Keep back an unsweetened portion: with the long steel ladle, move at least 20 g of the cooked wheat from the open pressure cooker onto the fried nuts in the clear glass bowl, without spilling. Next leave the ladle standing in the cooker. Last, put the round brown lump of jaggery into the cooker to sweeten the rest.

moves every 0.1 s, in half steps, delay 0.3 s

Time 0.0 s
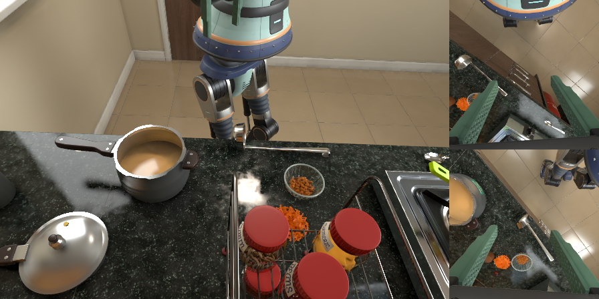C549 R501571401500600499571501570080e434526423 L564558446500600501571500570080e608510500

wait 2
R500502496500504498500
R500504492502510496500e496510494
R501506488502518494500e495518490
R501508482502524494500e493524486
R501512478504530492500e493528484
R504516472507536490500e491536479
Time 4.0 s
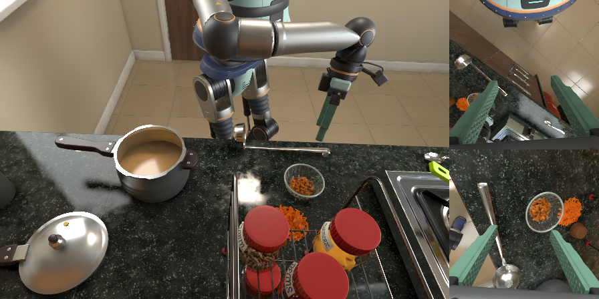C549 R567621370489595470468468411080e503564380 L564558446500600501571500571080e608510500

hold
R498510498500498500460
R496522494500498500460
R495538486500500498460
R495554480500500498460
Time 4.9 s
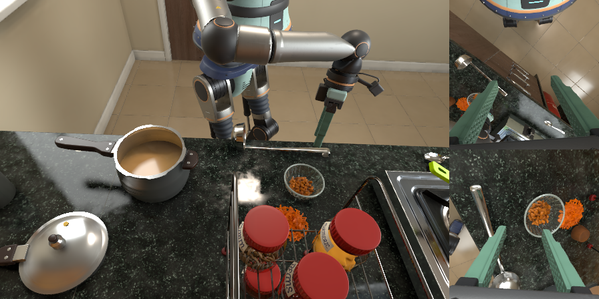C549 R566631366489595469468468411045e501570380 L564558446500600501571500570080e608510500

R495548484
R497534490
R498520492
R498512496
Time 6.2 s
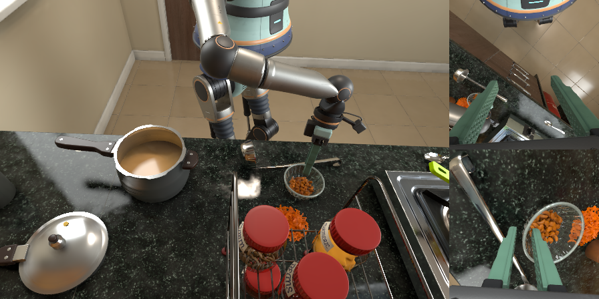C549 R564650359489595469468467411013e501577381 L564558446500600501571500570080e608510500

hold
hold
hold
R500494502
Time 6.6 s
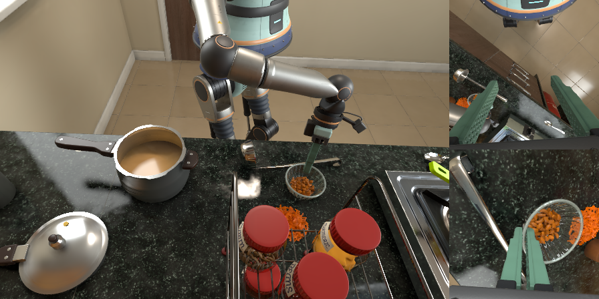C549 R563649359489594469468467411005e501577381 L564558446500600501571500570080e608510500

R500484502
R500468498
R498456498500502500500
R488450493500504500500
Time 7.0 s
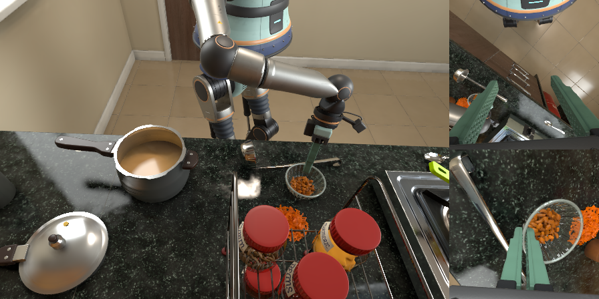C549 R563649360489595469468468411005e500576380 L564558446500600501571500570080e608510500

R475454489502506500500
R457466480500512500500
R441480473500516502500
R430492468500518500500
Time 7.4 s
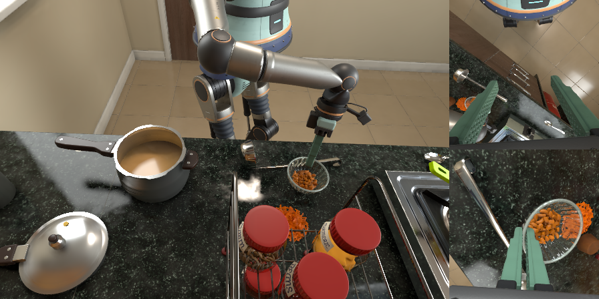C549 R562639359489595470466468412005e497572379 L564558446500600501571500570080e608510500

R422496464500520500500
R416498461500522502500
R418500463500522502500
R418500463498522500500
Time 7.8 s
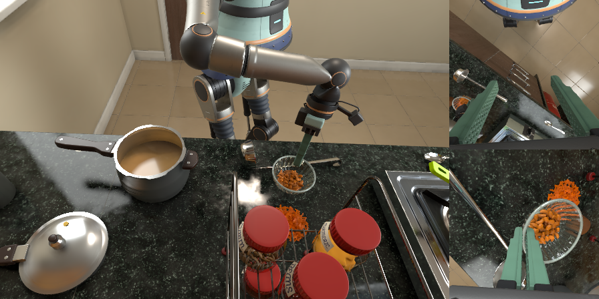C549 R548635353486595472455469416005e485570379 L564558446500600501571500570080e608510500

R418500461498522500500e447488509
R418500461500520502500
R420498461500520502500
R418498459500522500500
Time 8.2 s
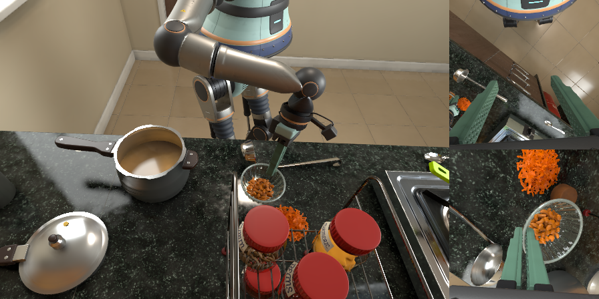C549 R530635344481595475442468425005e472569381 L564558446500600501571500570080e608510500

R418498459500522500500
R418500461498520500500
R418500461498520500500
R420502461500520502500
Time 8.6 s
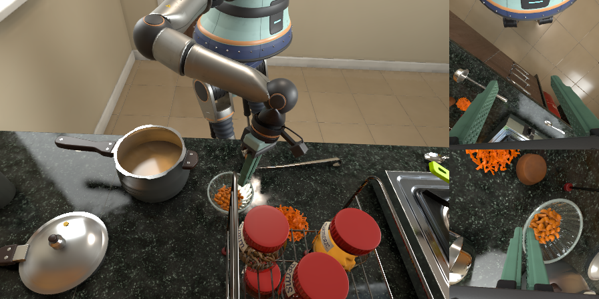C549 R512635336477595479431469435005e463568384 L564558446500600501571500570080e608510500

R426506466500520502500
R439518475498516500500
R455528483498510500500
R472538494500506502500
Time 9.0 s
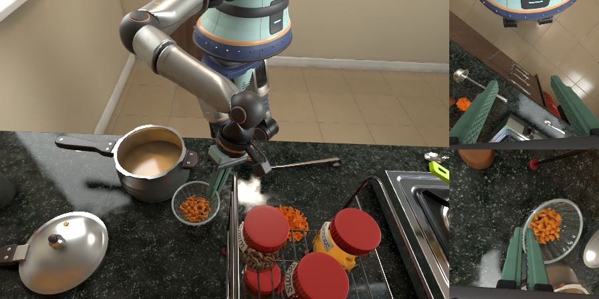C549 R494636328474595483422469447005e458568386 L564558446500600501571500570080e608510500

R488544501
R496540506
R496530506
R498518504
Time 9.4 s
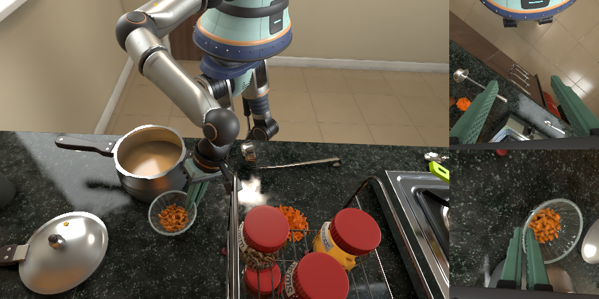C549 R485643325472595485418468452005e457570387 L564558446500600501571500570080e608510500

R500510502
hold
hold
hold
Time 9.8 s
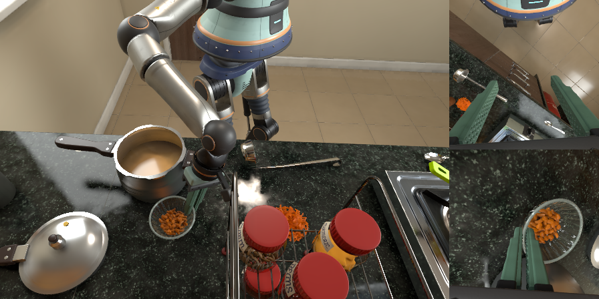C549 R484649326472595484418468453005e457571387 L564558446500600501571500570080e608510500

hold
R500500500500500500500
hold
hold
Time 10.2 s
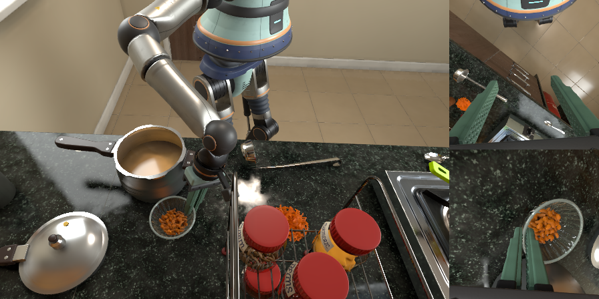C549 R484649326472594484418467453005e457571387 L564558446500600501571500570080e608510500

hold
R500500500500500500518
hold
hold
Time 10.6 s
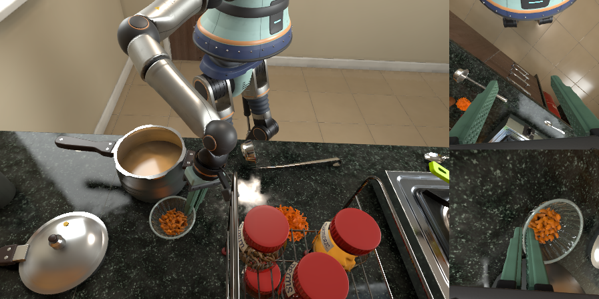C549 R484649326472594483418467453005e457571387 L564558446500600501571500570080e608510500

hold
hold
hold
R504490502502500498505
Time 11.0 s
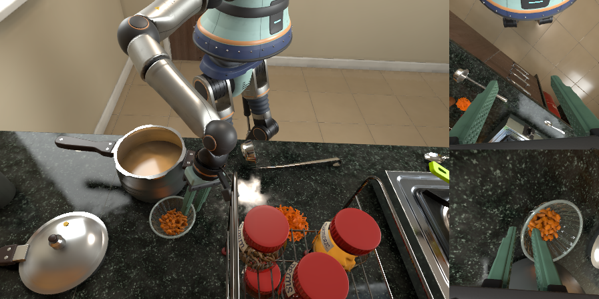C549 R484649326472594483418467453023e457571387 L564558446500600501571500570080e608510500

R508478504
R514454509
R519436513
R531428520500496500500
R545430527500492502500
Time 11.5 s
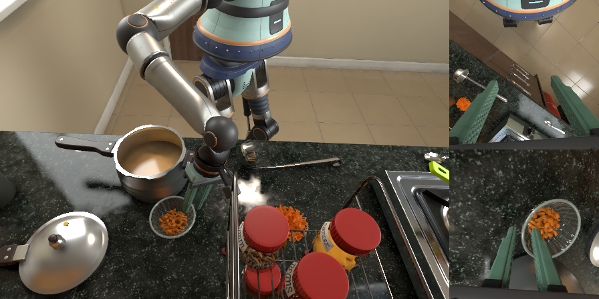C549 R486644327472595484418468452023e456570387 L564558446500600501571500570080e608510500

R560444535500484504500
R572464546500478506500
R579478551500474508500
R587486555499470510500
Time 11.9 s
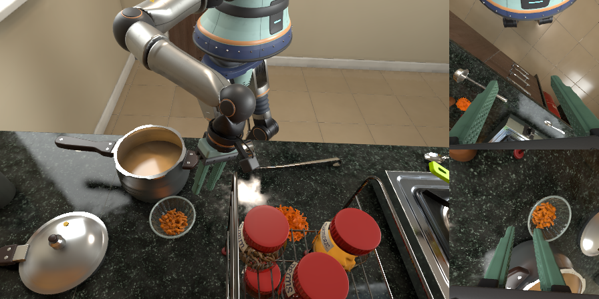C549 R496629333473594482422467447028e456567387 L564558446500600501571500570080e608510500

R591490555499468510500
R589490555500466508500e553496481
R589492557500466508500e561492481
R587498557500468508500
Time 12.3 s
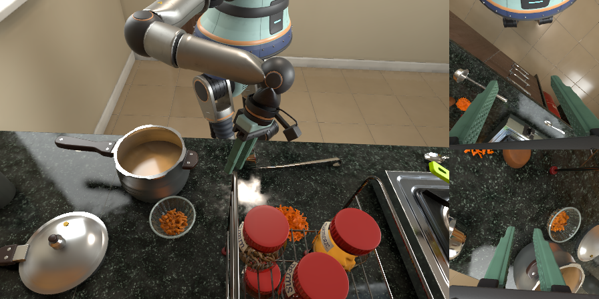C549 R515625344471592475438462432028e465568383 L564558446500600501571500570080e608510500

R583506557500468508500
R581512559499464510500
R577518556499464510500
R577524558498464508500
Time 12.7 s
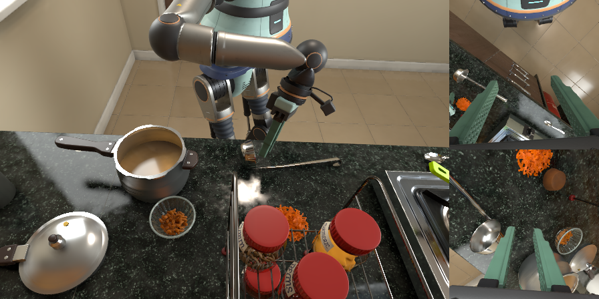C549 R534625356473590467459458419028e479567380 L564558446500600501571500570080e608510500

R577526558498464508500
R575526556500466508500
R567524552500468508500e572492510
R556520543500472506500e561484511
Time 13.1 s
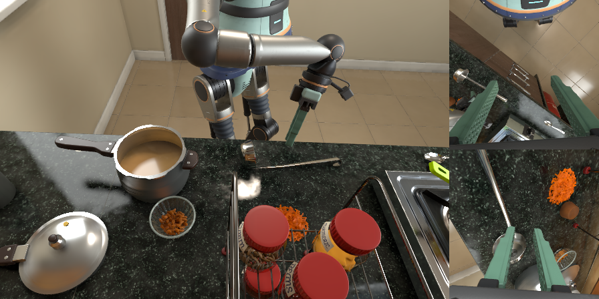C549 R551629369477588458486454412028e496570379 L564558446500600501571500570080e608510500

R538512530500482504500
R523508519500488502500
R512506509
hold
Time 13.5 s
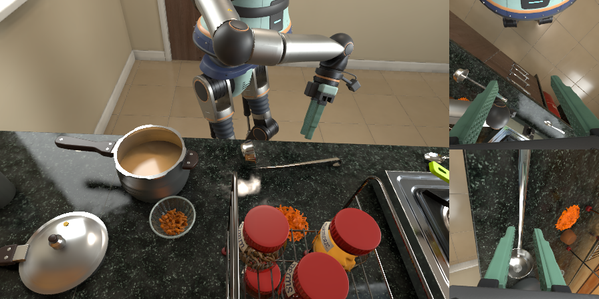C549 R564633379481586453506454412028e509569382 L564558446500600501571500570080e608510500

R500500500
hold
R498500498500500500496
R498508494
R497518490
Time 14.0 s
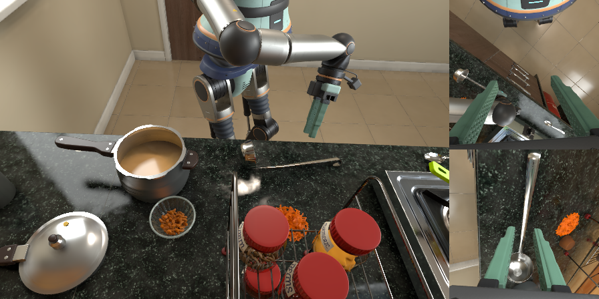C549 R565634380482586453509454412028e511569382 L564558446500600501571500570080e608510500

R493530482
R491542473
R492550469502502500500
R490554467
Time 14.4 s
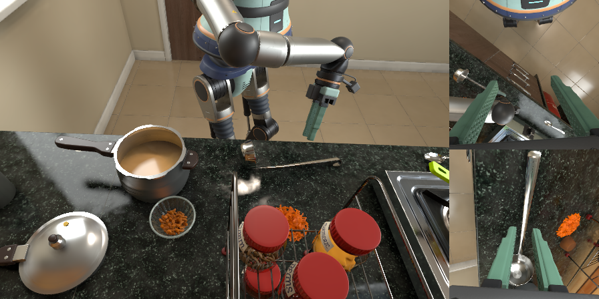C549 R564638377482586453509454412024e510571382 L564558446500600501571500570080e608510500

R491544473
R493534482500500498500
R497520490
R496512492
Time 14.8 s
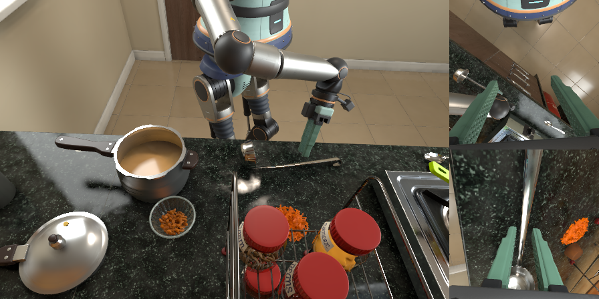C549 R562649371481587454508455411024e508575382 L564558446500600501571500570080e608510500

R498506496
hold
hold
hold
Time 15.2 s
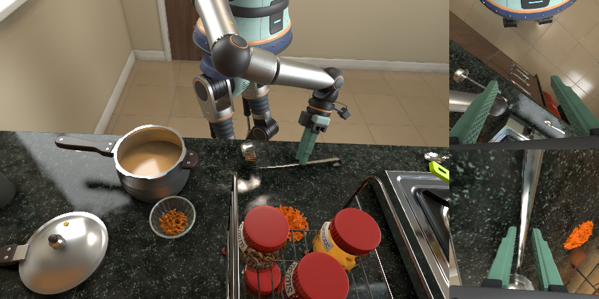C549 R562652369482587454508455411024e507577382 L564558446500600501571500570080e608510500

R500502500
R500504498
R498508496
R498510496
R498508496
R500500500
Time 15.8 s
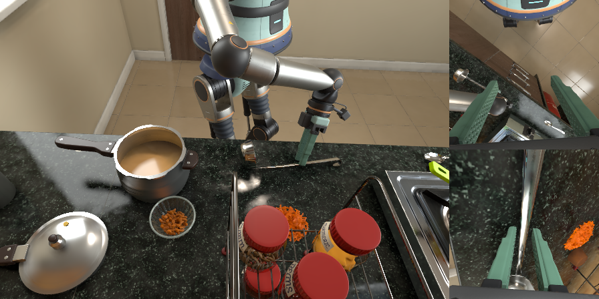C549 R562653369482587454508454411024e507577382 L564558446500600501571500570080e608510500

hold
hold
hold
hold
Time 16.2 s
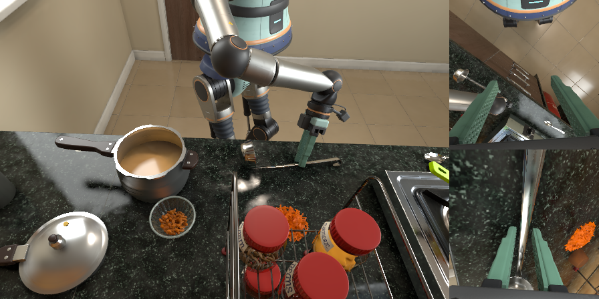C549 R561653369482587454508455411024e506577382 L564558446500600501571500570080e608510500

hold
R500500500500500500476
hold
hold
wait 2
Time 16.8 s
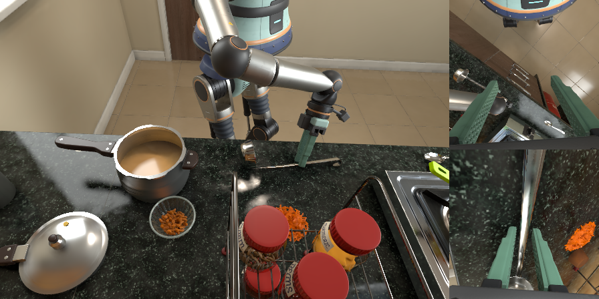C549 R561653369482587454508455411016e506577382 L564558446500600501571500570080e608510500

hold
R502494500500500496500
R504488500503500490500
R504478498503500482500
R504470500503500476500
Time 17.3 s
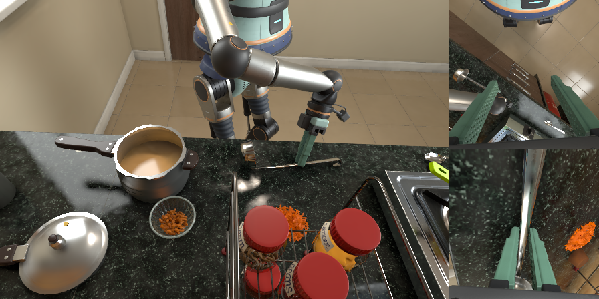C549 R561653369483587454508455411014e506577382 L564558446500600501571500570080e608510500

R504462500506500470500
R504458500508502466500
R500456496508502462500
R498456494506502462500
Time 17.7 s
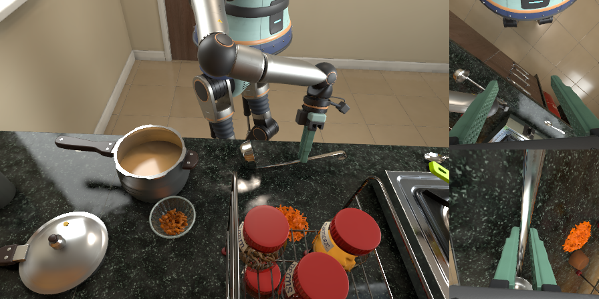C549 R562647369499590457500457410014e496574380 L564558446500600501571500570080e608510500

R496456492506504464500
R495458490506506464500
R493460488506506464500
R491460485506508464500
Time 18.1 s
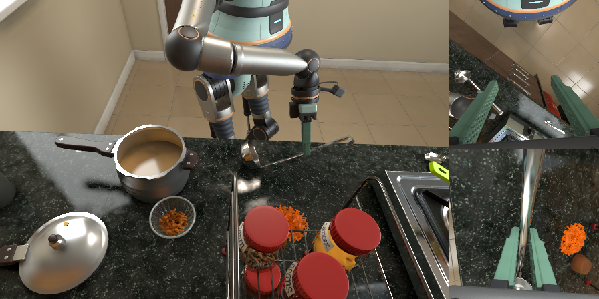C549 R562637367523589461486463408014e479572380 L564558446500600501571500570080e608510500

R489462485504508464500
R487462483504508464500
R485464483504508464500
R485464483502508464500
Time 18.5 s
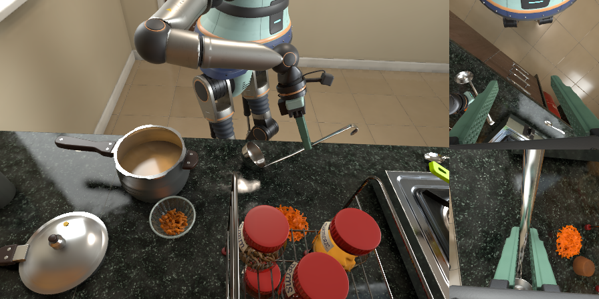C549 R560627364547580462471474408014e462570384 L564558446500600501571500570080e608510500

R483466483502506464500
R481468483502506464500
R477468483502508464500
R473464484500510466500
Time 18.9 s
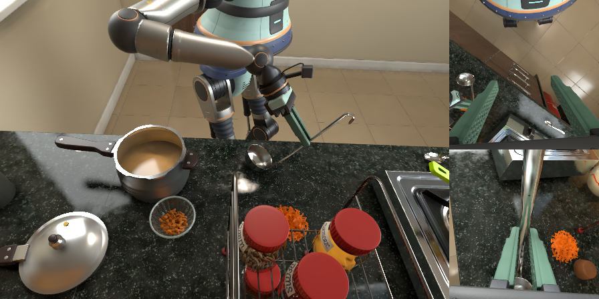C549 R556620361563567461461484409014e448568391 L564558446500600501571500570080e608510500

R467452484500512470500
R461440482499516474500
R451430477499520480500
R439426477499524488500
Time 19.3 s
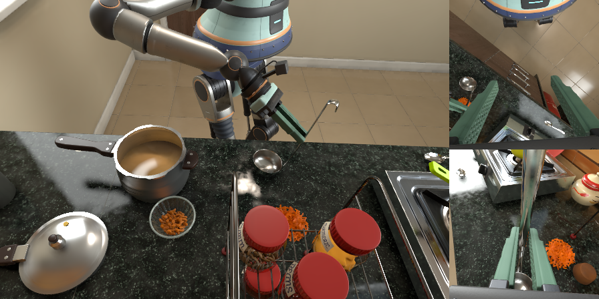C549 R550612357575549456452496412015e438565400 L564558446500600501571500570080e608510500

R427430474498526494500e455486560
R417434471498528496500
R412440469500530498500
R410442469500530500500
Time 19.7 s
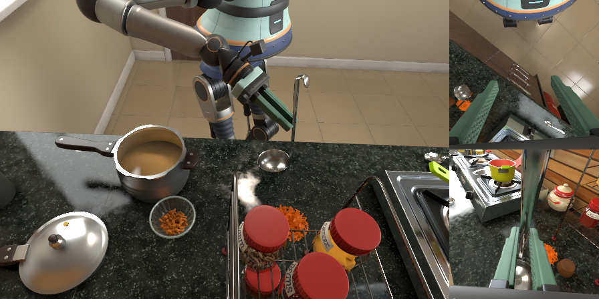C549 R537596352571541443437501422015e428561411 L564558446500600501571500570080e608510500

R408446471500530500500
R405452475500528500500
R401464478500528500500
R397476480500526500500
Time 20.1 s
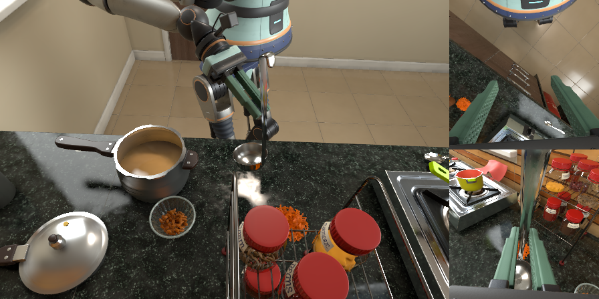C549 R517584346557540429422501438014e422556425 L564558446500600501571500570080e608510500

R393486484502526500500
R389496486504524502500
R389502488502524502500
R390504490502524502500
